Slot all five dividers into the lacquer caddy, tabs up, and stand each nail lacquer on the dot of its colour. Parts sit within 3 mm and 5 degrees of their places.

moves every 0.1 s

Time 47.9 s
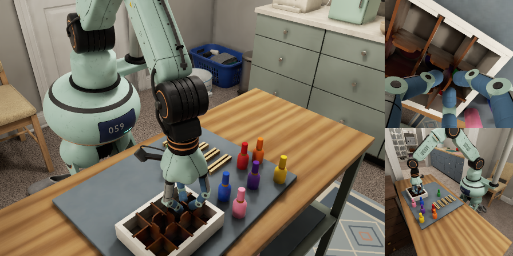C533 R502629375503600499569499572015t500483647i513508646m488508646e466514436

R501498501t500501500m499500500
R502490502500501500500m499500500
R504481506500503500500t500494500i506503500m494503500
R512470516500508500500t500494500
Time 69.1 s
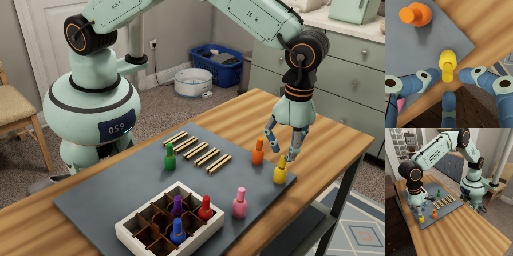C533 R562618408500600499588500452028t500478646i519511647m481511646e494525452

hold
R499505500
R499509500501499500500
R499510500
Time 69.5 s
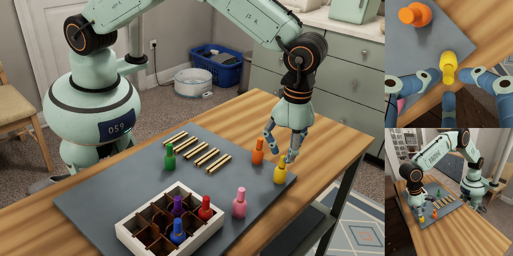C533 R562620408500600500588500452028t500478646i519511647m481511646e494525452

R500509500t500504500i496497500m504498500
R500507500
R500504500t500504500m504498500
R500502500t500504500i496498500m504497500
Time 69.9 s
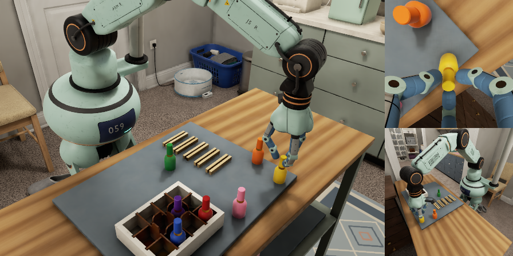C533 R562623408500600500588500453020t500482646i516509647m484509647e494527451

Rt500504500i496498500m504497500
Rt500504500i496498500m504497500
Rt500504500i495497500m505497500
Rt500500499i499499499m502499499
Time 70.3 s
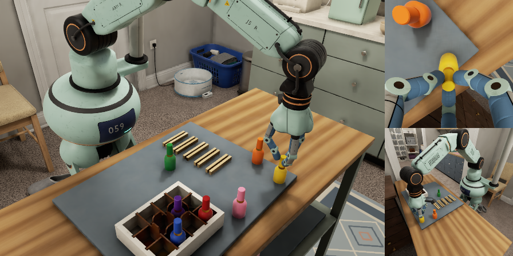C533 R562623408500600500588500453013t500485647i512507647m487507648e494527451

Rt500505498i493496496m507496496
R500499500t500510495i487493492m513492492
R500491500t500513494i484491490m517491490
R499481500m516491490
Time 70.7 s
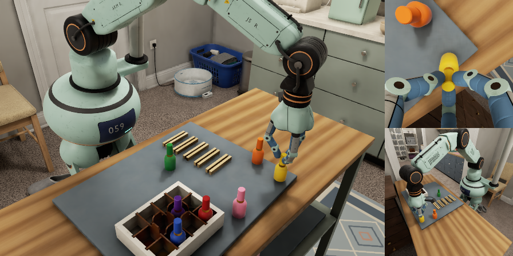C533 R562622408500600500588500453011t500486646i511506646m489506646e494526451

R494467495500502500500t500512494
R486456488500503500500t500511494i486492492m514492491
R475455478500505500500t500512494i485492491m515491491
R464460469500508500500
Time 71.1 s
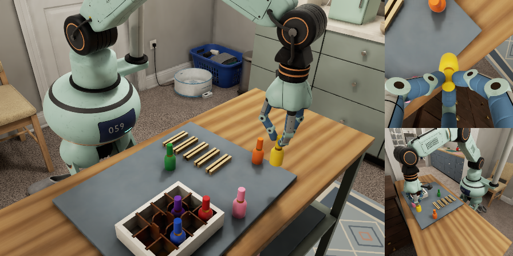C533 R554603401501600500585500447010t500486646i511506646m489507646e487518451

R458476464500509500500
R456489462500509501500
R456497461500510501500
R457499462500510500500
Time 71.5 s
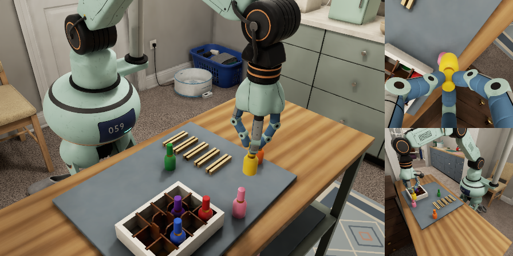C533 R535598385500600501576500435010t500486646i511506646m489507646e477513446

R456500462500509500500
R456500462499509501500
R456500462499510501500
R456500462500510501500
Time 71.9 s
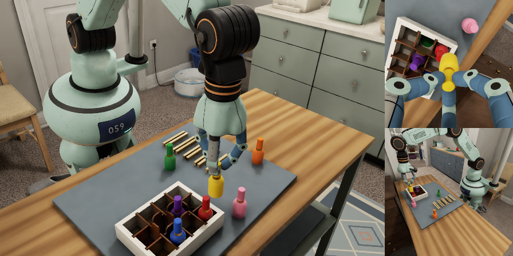C533 R515598368500600500566500425010t500486646i511506646m489507646e469513439

R456500462500509500500
R457500462499509500500
R460501466499509501500i485491491m515490490
R466504470500508501500
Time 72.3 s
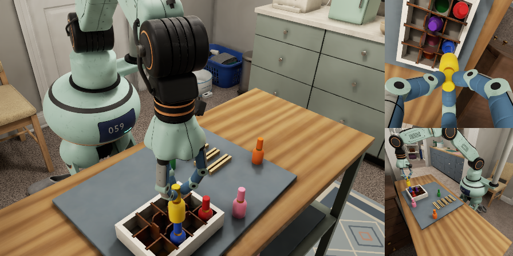C533 R496599353500600500555500417010t500486646i511506646m489506646e462517431

R477514479500505500500
R488521489
R495520497499501500500
R499515500
